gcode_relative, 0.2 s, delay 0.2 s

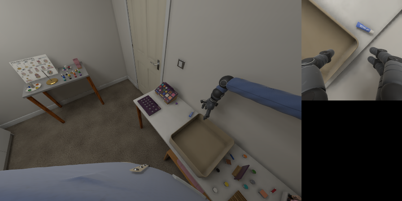R 794 -286 171, 1 -2 -100, 100 0 1, 102, tips 0 -63 177, 15 62 178, -15 62 178. Base. Camera 132 18 968, 61 22 -76, 33 -95 -1

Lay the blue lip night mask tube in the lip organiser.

G91 G1 X21.8 Y27.7 Z-18.6 A0.2 B0.0 C-6.2 S103.1
